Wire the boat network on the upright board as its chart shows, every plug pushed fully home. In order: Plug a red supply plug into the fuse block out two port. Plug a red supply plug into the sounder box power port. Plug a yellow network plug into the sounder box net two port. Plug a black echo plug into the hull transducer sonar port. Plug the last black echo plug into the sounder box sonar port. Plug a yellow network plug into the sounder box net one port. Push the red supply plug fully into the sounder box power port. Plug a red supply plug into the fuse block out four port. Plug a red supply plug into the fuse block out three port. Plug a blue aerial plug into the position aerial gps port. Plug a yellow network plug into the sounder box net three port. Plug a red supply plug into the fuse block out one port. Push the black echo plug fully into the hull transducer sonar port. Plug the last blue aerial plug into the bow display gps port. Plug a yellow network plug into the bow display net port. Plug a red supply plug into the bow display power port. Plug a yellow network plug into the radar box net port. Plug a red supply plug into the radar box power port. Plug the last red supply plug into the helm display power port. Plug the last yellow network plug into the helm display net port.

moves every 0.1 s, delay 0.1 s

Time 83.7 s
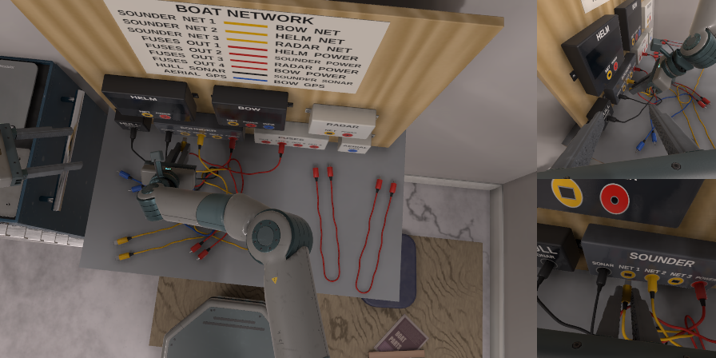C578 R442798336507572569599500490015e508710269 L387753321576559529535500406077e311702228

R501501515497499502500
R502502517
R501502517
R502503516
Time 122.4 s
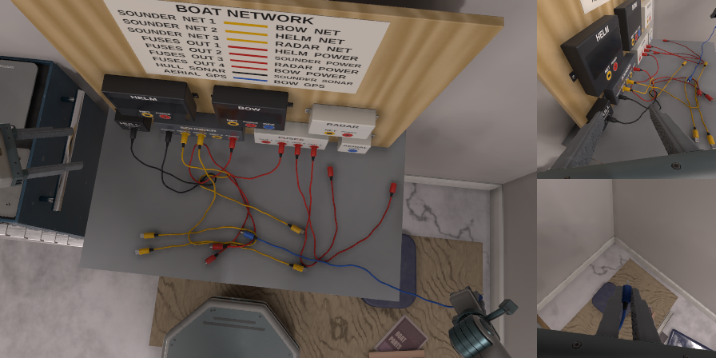C578 R631790238545585527551500414015e631697156 L387753321576559529535500406077e311702228

R452482564503481495500
R450487564504482495500
R449493564504483496500
R447501563504484496500e496513544
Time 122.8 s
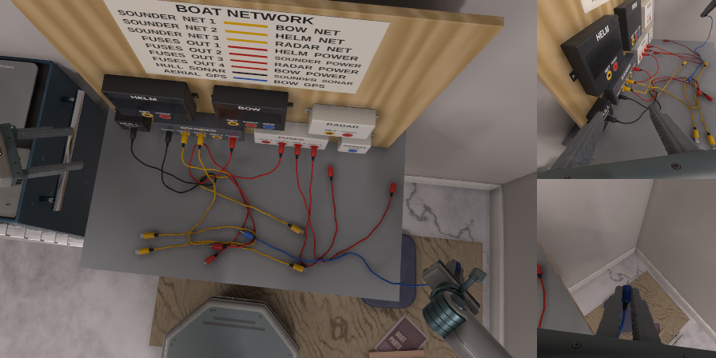C578 R617785256543582537565500424015e631701167 L387753321576559529535500406077e311702228

R445506562504484497500e492514548
R444510562504485497500e490513550
R444511561504485497500
R444512561504485497500
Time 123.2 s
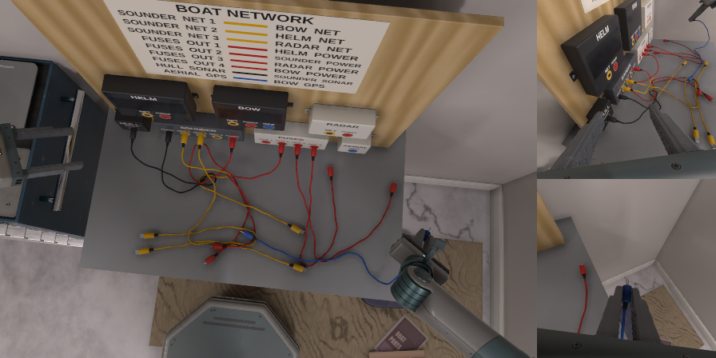C578 R599786276539579548577500436015e628707187 L387753321575559529535500406077e311702228

R444511561505485497500
R444511560504483498500
R446511558504481498500e483510536
R447511555503477499500e487503528
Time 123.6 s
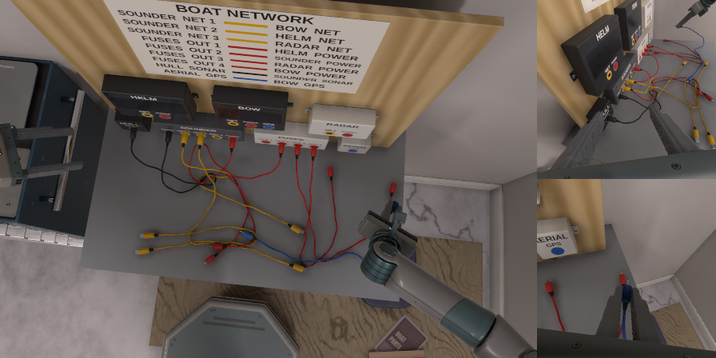C578 R581789295533575557587500451015e621714205 L387753321576559529535500406077e311702228

R450512552502474500500
R454513549501474500500
R460514547500476501500
R471516542500482501500
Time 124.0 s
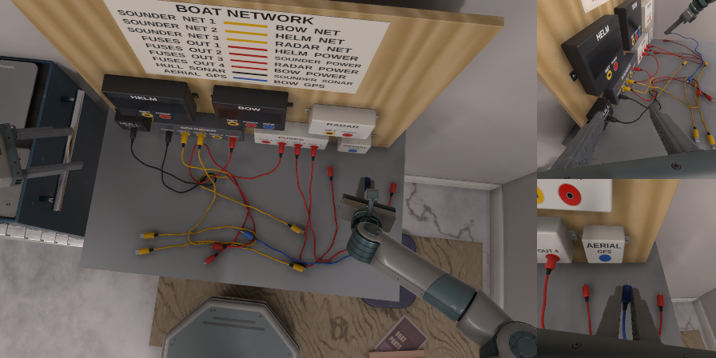C578 R565792311517574565597499476015e615717217 L387753321576559529535500406077e311702228

R482518536500488501500
R492517526500493500500
R498514517
hold
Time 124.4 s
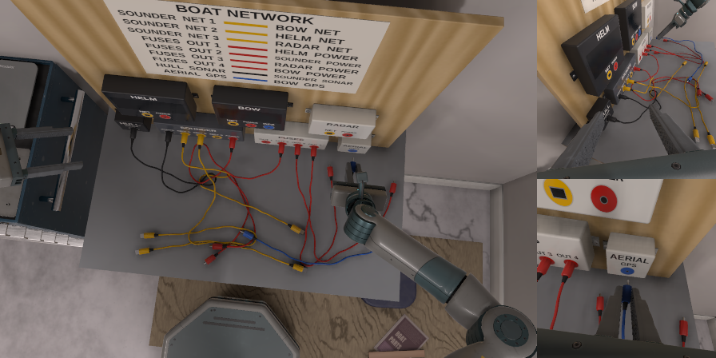C578 R559797322508574567599500489015e610719224 L387753321576559529535500406077e311702228

R502505505
hold
hold
hold
hold
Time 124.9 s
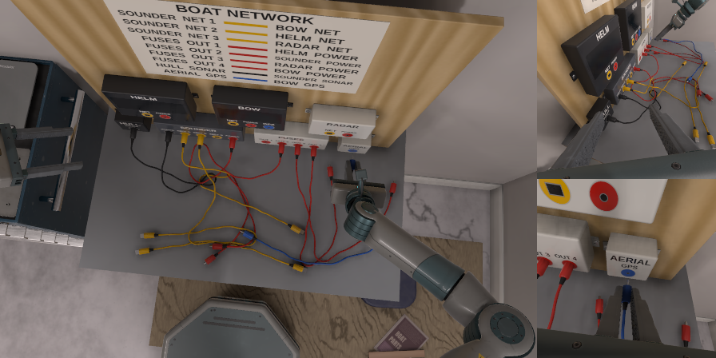C578 R559798323507574567599500490015e609720225 L387753321576559529535500406077e311702228

hold
hold
R501503502
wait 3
R501502504
R501501508499499501500
R501500513e505490497
R501500516e503489500
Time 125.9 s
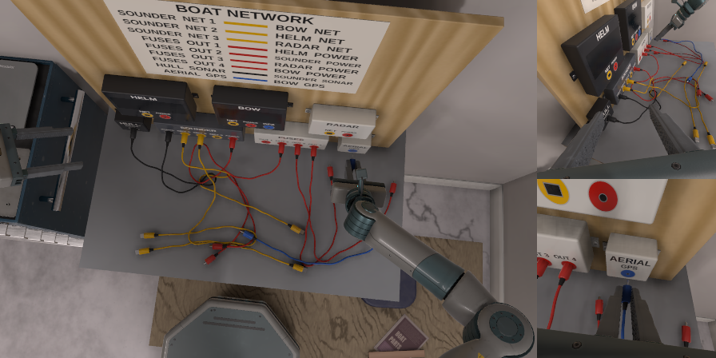C578 R559798324507574567599500490015e608720226 L387753321576559529535500406077e311702228

R501501517
R502502517
R503503518
R503503515
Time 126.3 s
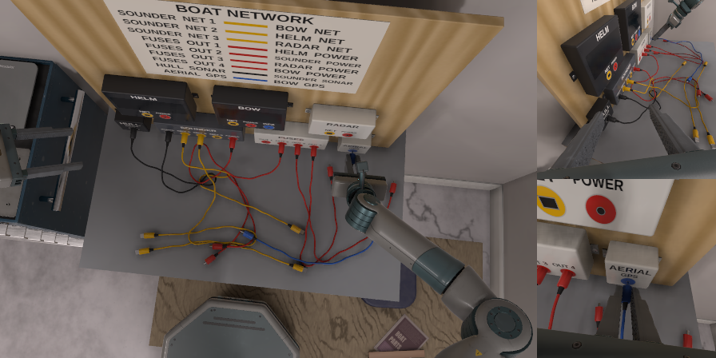C578 R559798328506575566600500491015e607718228 L387753321576559529535500406077e311702228

R503503513
hold
hold
hold
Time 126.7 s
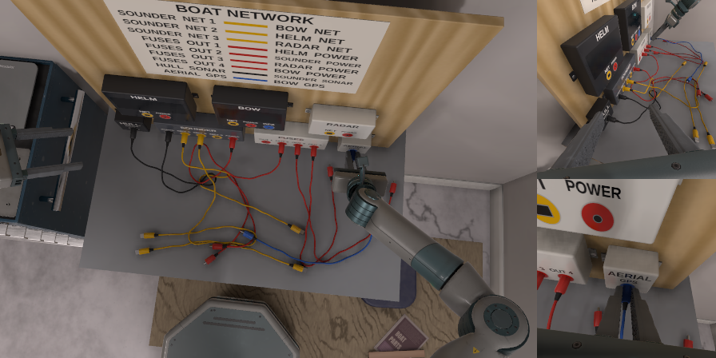C578 R559798330506575566600500491015e606718230 L387753321576559529535500406077e311702228

R502503504
R502503501
R501503500
hold
hold
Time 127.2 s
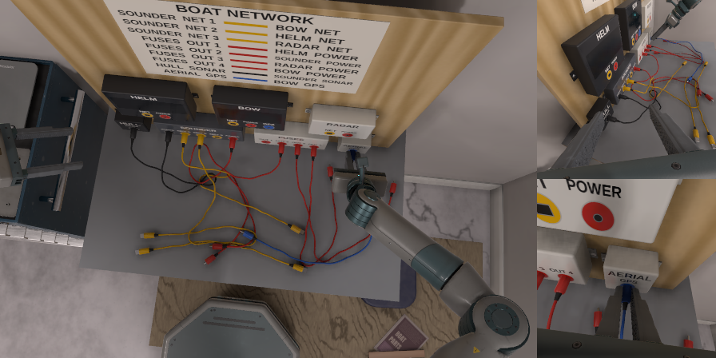C578 R559798330506574567600500490015e606719229 L387754321576559528535500406077e311702228

hold
hold
hold
R501503501499500500514
hold
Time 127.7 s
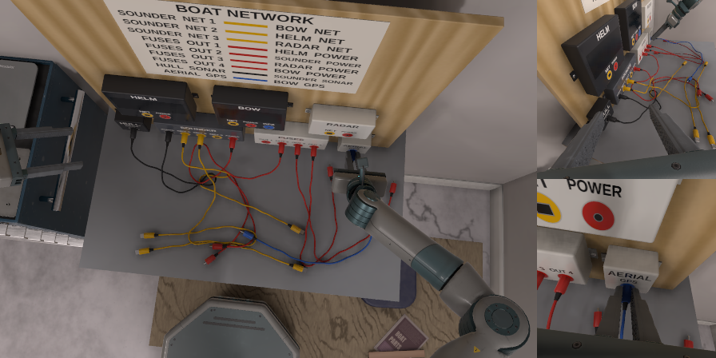C578 R559798330506574567600500490015e606719229 L387753321576559529535500406077e311702228

hold
hold
R501499499
R500494495
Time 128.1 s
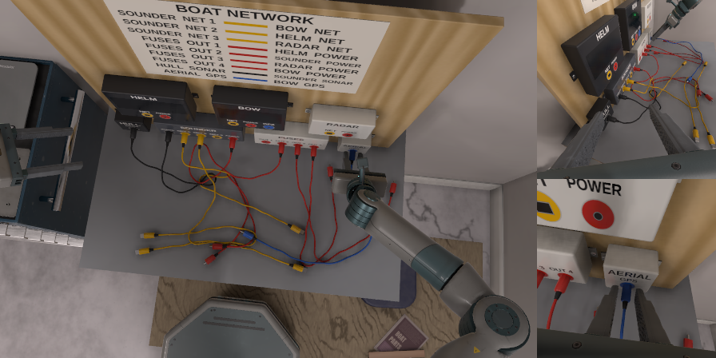C578 R559798329506575566600500490029e606719229 L387753321576559529535500406077e311702228

R497486486499499500500
R491479477499497500500
R478479471497493500504e519478481
R460487469494487501500
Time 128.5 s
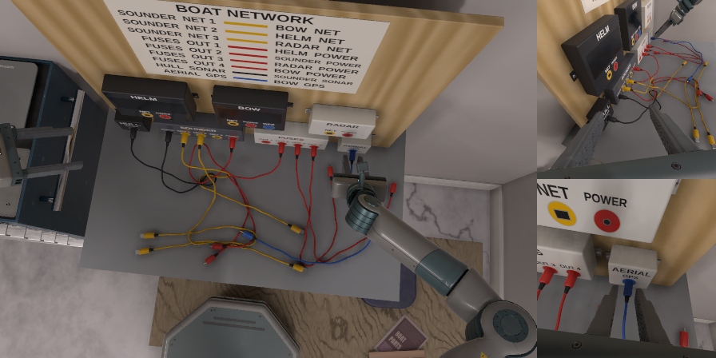C578 R557793324505575566600500492029e608717227 L387753321576559528535500406077e311702228

R443497470491481500505
R430506472489476500500
R423510473489473499504e487487520
R421512473489471498500e483489524
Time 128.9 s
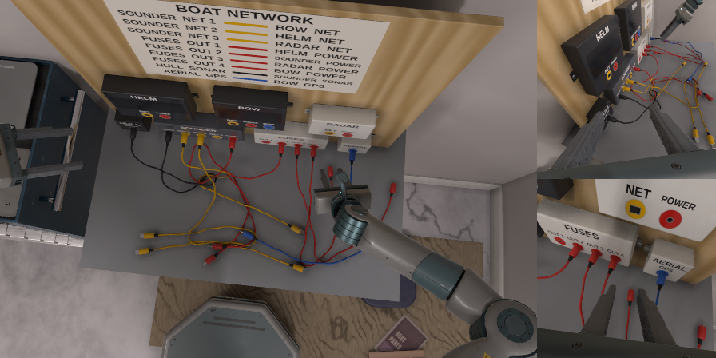C578 R539791314493580559599500512041e609713228 L387753321576559529535500406077e311702228

R420512472491470498505e479489527
R421512472492470497500
R422512471494470498504
R422511472495469498500e469495530
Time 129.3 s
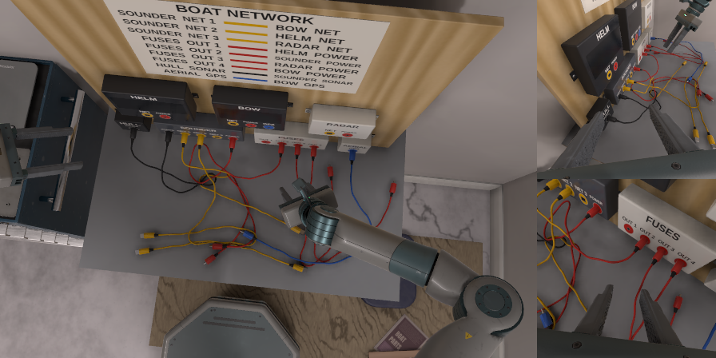C578 R514794305478586546590500544050e600711238 L387753321576559529535500406077e311702228

R422511471497469499504e466496530
R422510472498469499500
R421510472499469500505
R421510473500469502500e457503528
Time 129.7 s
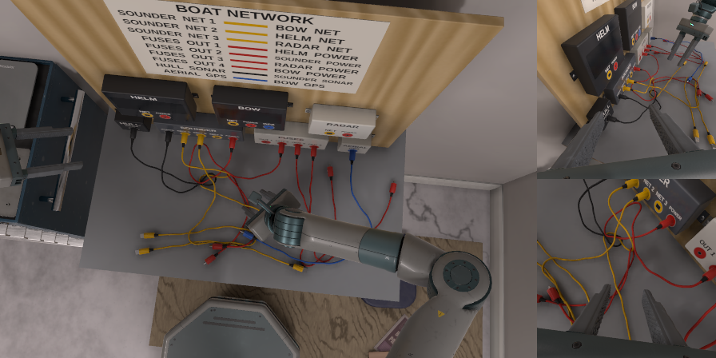C578 R488797296466588534570500571059e588710249 L387753321576559529535500406077e311702228

R422510472501470503504e456504526
R422510472502470505500e455505524
R422509471503470507504e453506522
R422509470503470508500
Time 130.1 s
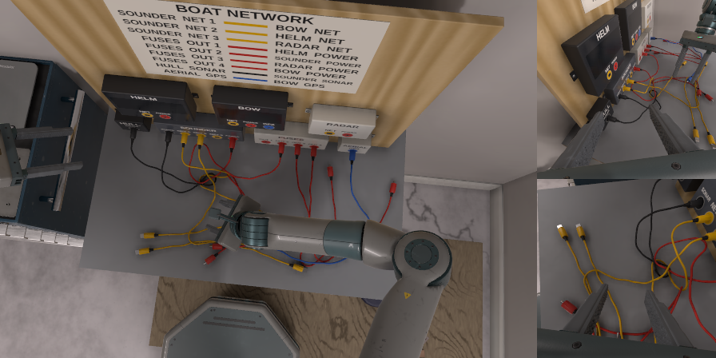C578 R463799286454586522543500590067e573712258 L387753321576559529535500406077e311702228

R422509469502470510504
R423509467501471511500
R425509467501472513504
R429508468501473513500
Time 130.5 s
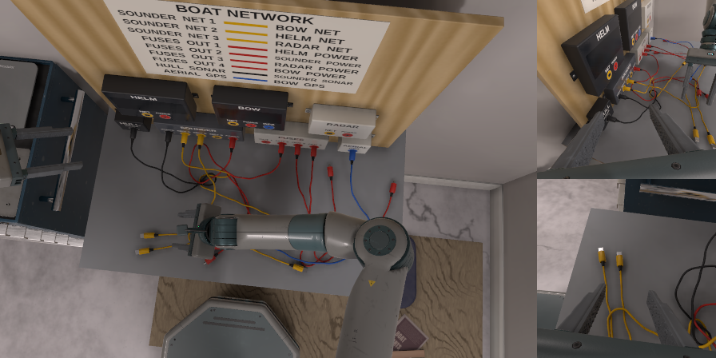C578 R437802276441580506511500599075e556714265 L387753321576559529535500406077e311702228

R440506473500477512500
R456505480500483510500e468510504
R473504489499489507500e480506502
Re490501501
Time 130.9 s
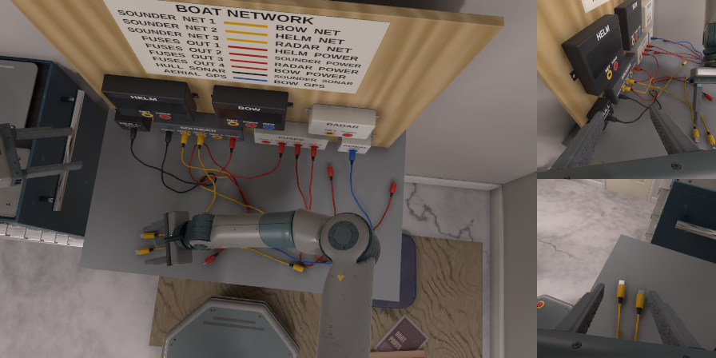C578 R418803266432572491487500599075e542719268 L387753321576559529535500406077e311702228

R496502502
hold
hold
hold
R500507505500500500460
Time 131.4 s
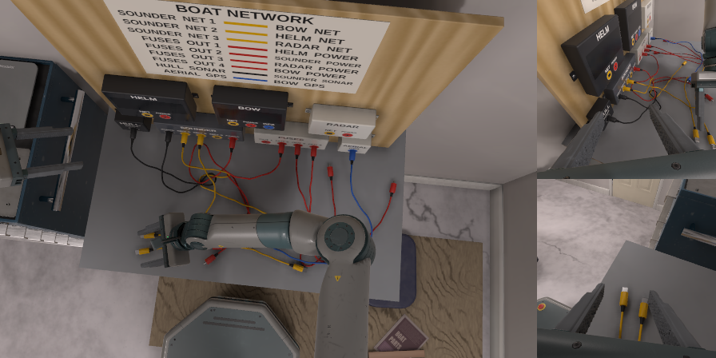C578 R416803265430571489484500599075e540722267 L387753321576559529535500406077e311702228

R499512505500500500460
R497522505500500500473
R496528505
R497531504
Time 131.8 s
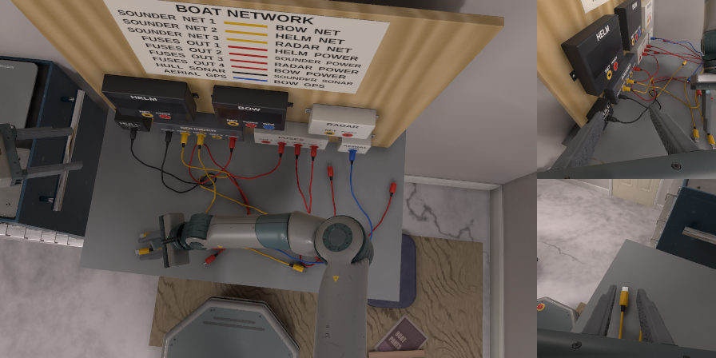C578 R416806265430571489484500599034e539724267 L387753321576559529535500406077e311702228

R498529505
R500523505
R500516506
hold
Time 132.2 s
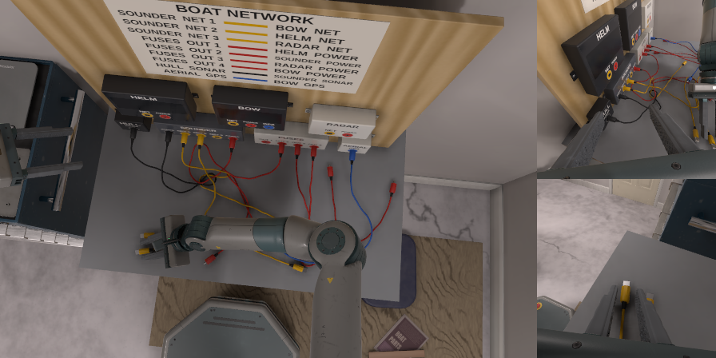C578 R414814265430570488484500599031e537731264 L387753321576559529535500406077e311702228

R501505506500500499469
R501504505
hold
hold
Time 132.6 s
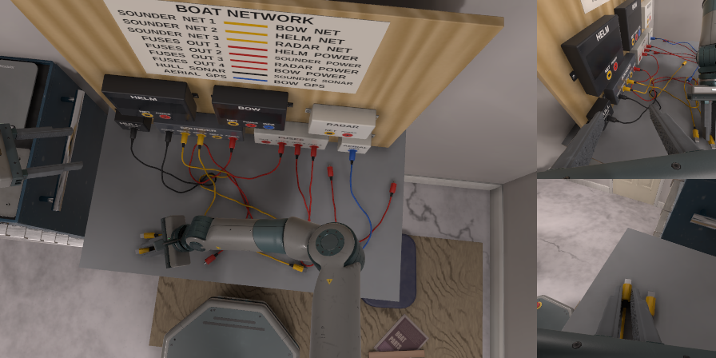C578 R414816265430571488483500599015e537732264 L387753321576559529535500406077e311701228

R501503506
R501497506501501500500
R502489508500502499500
R507478514500507496500e504465511
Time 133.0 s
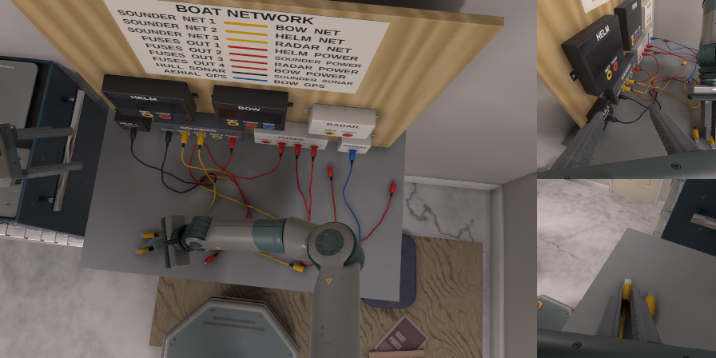C578 R414815265430571489484499599015e537730265 L387753321576559529535500406077e311702228

R513472522500512493500e507461511
R521471534500522489500e514470507
R528474547499531486500e515481503
R535481555498539485500e516493499
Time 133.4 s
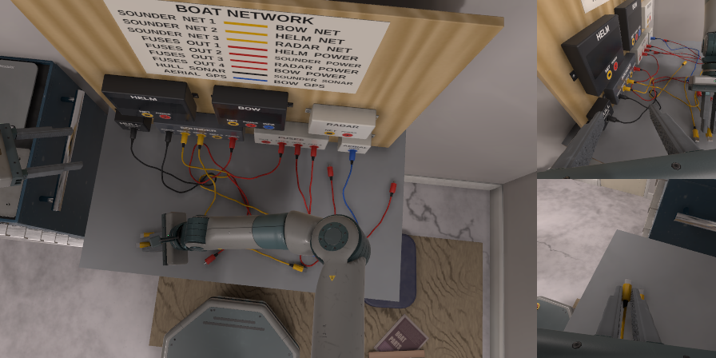C578 R417808269434575497495500600015e538721267 L387753321576559529535500406077e311702228

R539486559497543486500e512499498
R540490557497545489500e509501498
R541492555497546492500e506503498
R541493554498547495500e505505498
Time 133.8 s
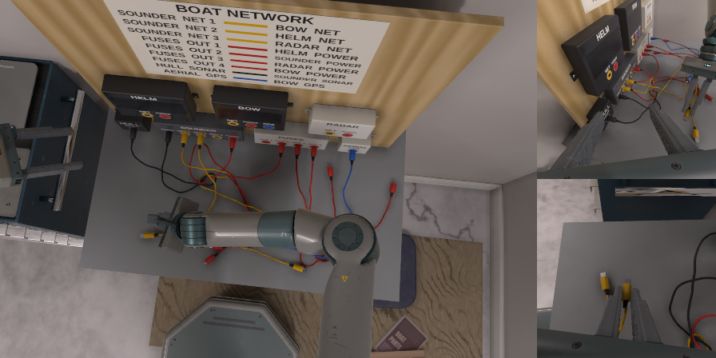C578 R429802286450585520538500593015e542720267 L387753321576559529535500406077e311702228

R541492553499547498500e504506498
R541492552502547501500e502503499
R541491552505547503500e500503499
R542491551509546504500e498505499
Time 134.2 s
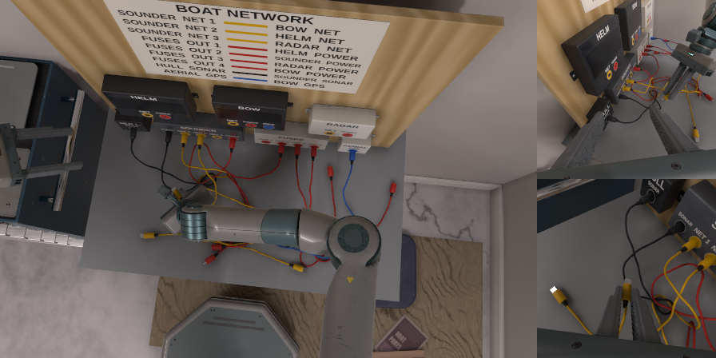C578 R441798303469586540578500562015e544722266 L387753321576559529535500406077e311702228

R544491551512545504500e496510498
R544492549514542504500e493512498
R543495547515538502500
R535503541513529501500
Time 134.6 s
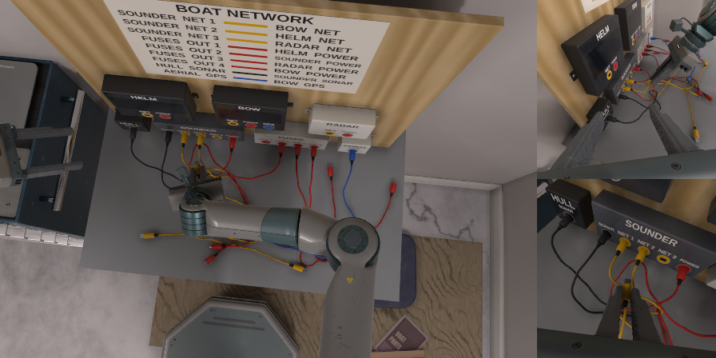C578 R455794319490580559598500517015e543725266 L387753321576559529535500406077e311702228

R525512535509519500500
R515516526505510500500
R507516517
R503512509
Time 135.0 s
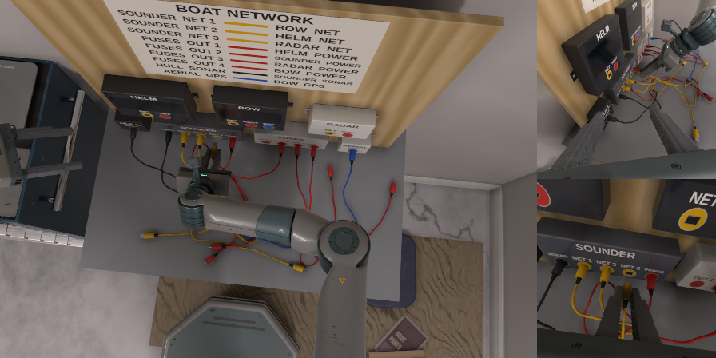C578 R464795331506572569600500491015e540729265 L387753321576559529535500406077e311702228

hold
R501504503
hold
hold
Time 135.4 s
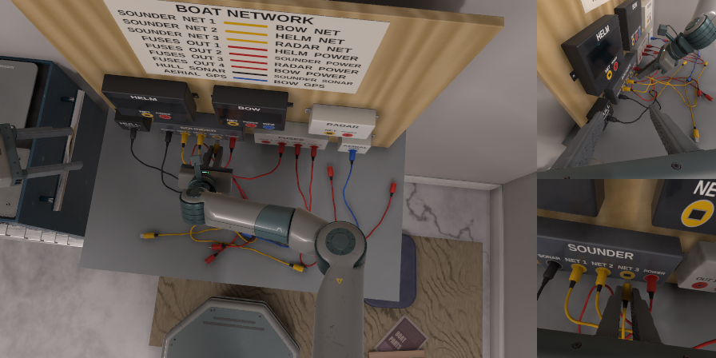C578 R465798333507571570599500490015e539731264 L387753321576559529535500406077e311702228

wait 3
R500502501
hold
hold
R500501504500501501500
R500501507500501503500
R500501511
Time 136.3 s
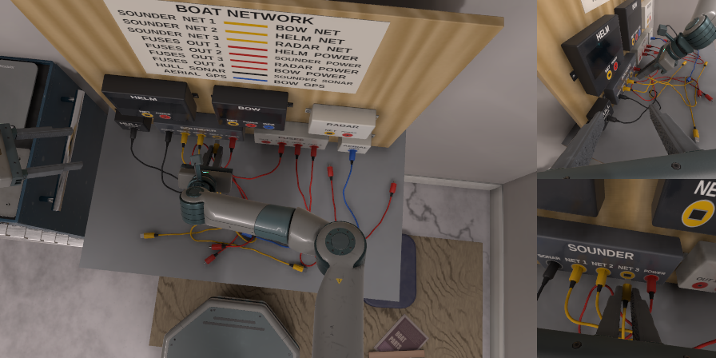C578 R465798333507572570599500490015e539731264 L387753321576559529535500406077e311702228

R501502513
R501502515500500501500
R502502516
R503502517
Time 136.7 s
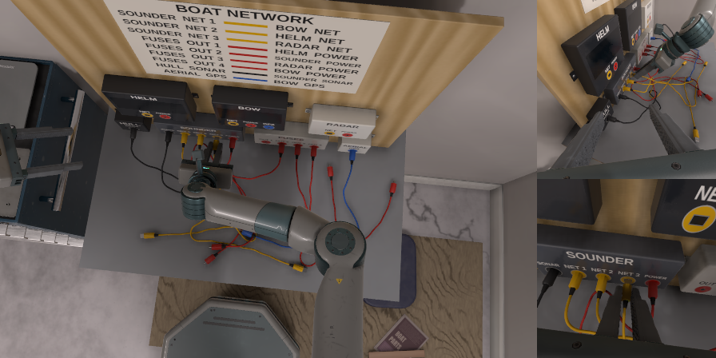C578 R464797336506572569599503489015e538731264 L387753321576559529535500406077e311702228

R503502514
hold
R503501511502500500500
R502501508
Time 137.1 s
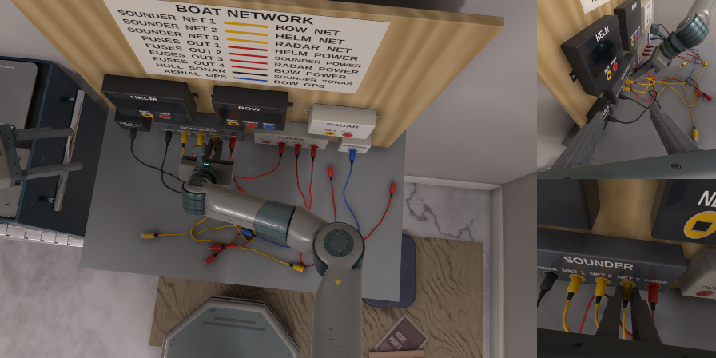C578 R465798338505572569599503489015e538731264 L387753321576559529535500406077e311702228

hold
hold
R502501504501500499500
R501501501501500498500
R501501500
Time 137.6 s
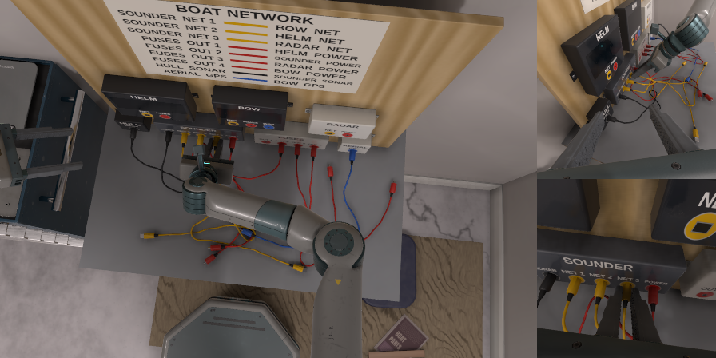C578 R465798338505572569599503489015e538731265 L387753321576559529535500406077e311702228

hold
R501501500501500499500
hold
hold
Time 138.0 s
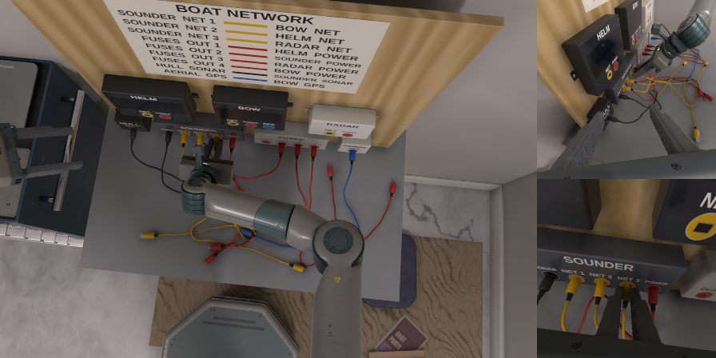C578 R465798338506572569599502490015e538731265 L387753321576559529535500406077e311702228

hold
R501501500500500500514
hold
hold
hold
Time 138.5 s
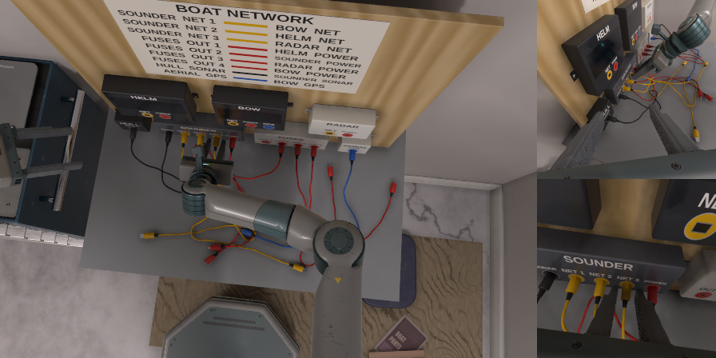C578 R465797338506572570599502490029e538731265 L387753321576559529535500406077e310702228

R500500500
R499495495e505490503
R498488485499499500500e511486503
R497481474497496500500e516480504
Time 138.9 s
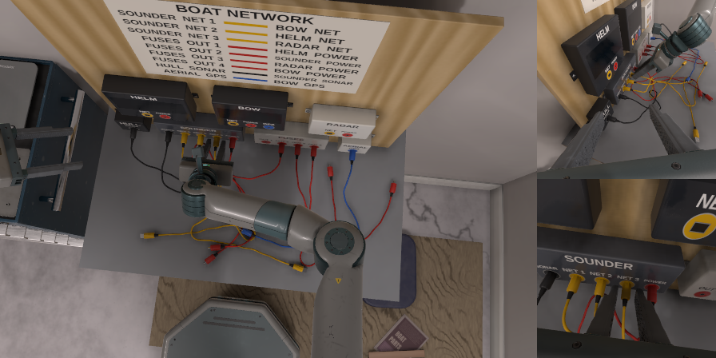C578 R465797337506571570599502490029e538730265 L387753321576559528535500406077e311702228

R496482464494490500507
R494490457489481499500
R494500453485472499506
R495509450483464497500
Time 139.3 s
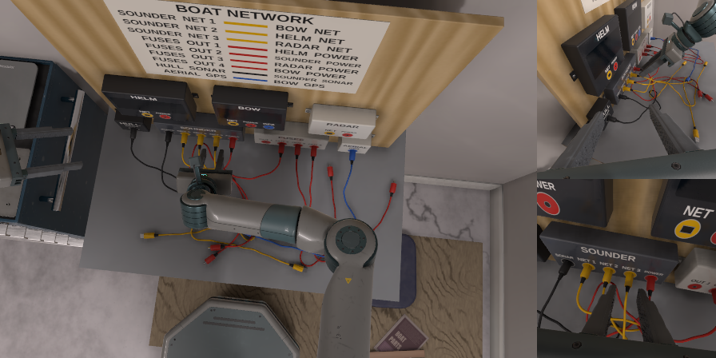C578 R463791327500575567600501499036e544725265 L387753321576559529535500406077e311702228

R498514449483460496507e543476494
R501516447486457495500e539474494
R503516447489456496506
R506515447492455496500
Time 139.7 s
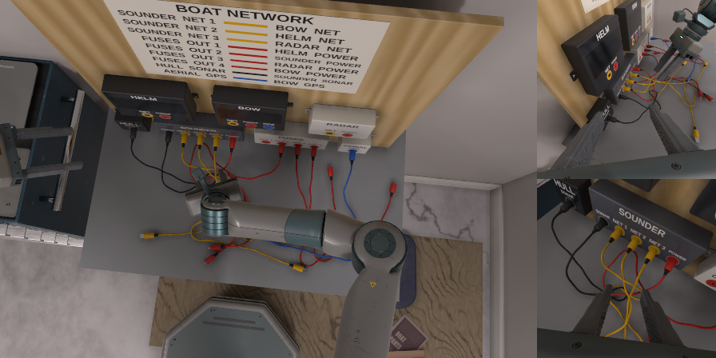C578 R462793311480585549592500538049e557719264 L387753321576559529535500406077e311702228

R507515448495454498507
R508514449498454500500e534480489
R508514449500454502507
R508513449501454505500
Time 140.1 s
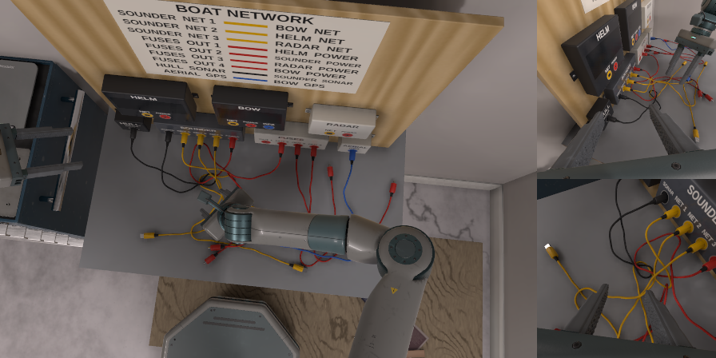C578 R464798294464589530563500578062e567714261 L387753321576559529535500406077e311702228

R508513448502455508506
R508513449502457510500
R507511456501464510500
R505508468500473508500
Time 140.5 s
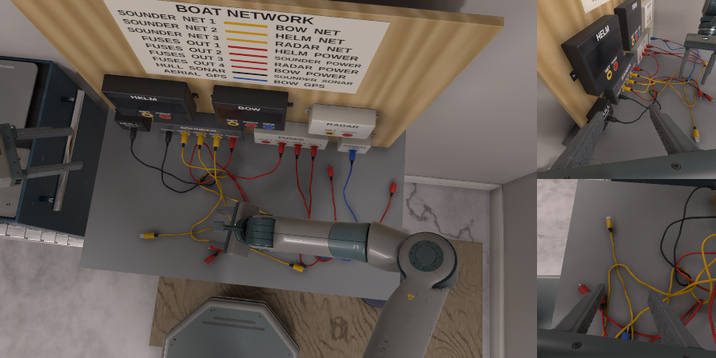C578 R466801277449585510519500598075e576710257 L387753321576559529535500406077e311702228

R504506481500483506500e508493496
Re506495497
hold
hold
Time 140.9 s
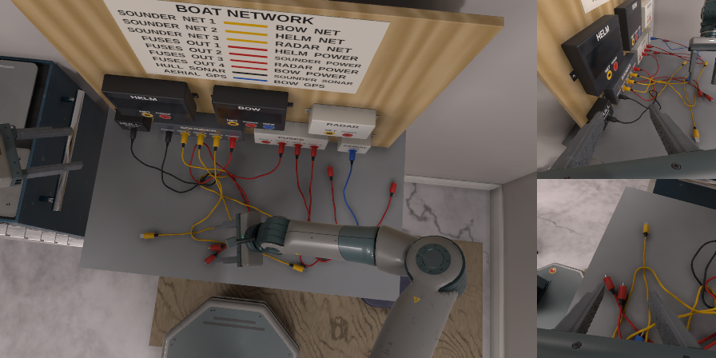C578 R467803268442581498495499600075e578709256 L387753321576559529535500406077e311702228

R502502502499499500500
hold
hold
hold
